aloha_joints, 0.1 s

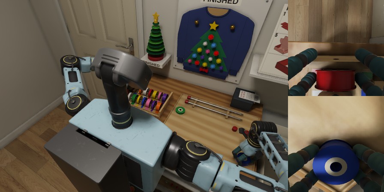R joints 70 96 -82 117 -94 78 -110, 361 -430 24, 0 0 -100, 66 -75 0, 41, tips 19 -29 130, 19 29 131, -19 29 130, -19 -29 130. L joints 111 58 -120 107 -95 89 48, 459 336 70, -1 32 -95, 100 3 0, 47, tips 19 32 131, 19 -31 131, -19 -34 131, -19 34 131. Torso joints 636. Base. Camera -216 -259 802, 63 40 -66, 51 -86 -4
[1.944, 1.010, -2.095, 1.859, -1.655, 1.560, 0.837, 0.42, 0.019, 0.032, 0.131, 0.019, -0.031, 0.131, -0.019, -0.034, 0.131, -0.019, 0.034, 0.131, 1.219, 1.674, -1.428, 2.036, -1.633, 1.368, -1.925, 0.37, 0.019, -0.029, 0.130, 0.019, 0.029, 0.131, -0.019, 0.029, 0.130, -0.019, -0.029, 0.130, 0.636, 0.000, 0.000, 0.000]

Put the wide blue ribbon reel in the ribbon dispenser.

[1.923, 0.891, -2.131, 1.856, -1.718, 1.627, 0.949, 0.45, 0.019, 0.035, 0.131, 0.019, -0.035, 0.131, -0.019, -0.011, 0.126, -0.019, 0.012, 0.126, 1.239, 1.684, -1.401, 2.041, -1.603, 1.406, -1.929, 0.24, 0.019, -0.016, 0.127, 0.019, 0.007, 0.124, -0.019, 0.008, 0.125, -0.019, -0.009, 0.125, 0.636, 0.000, 0.000, 0.000]
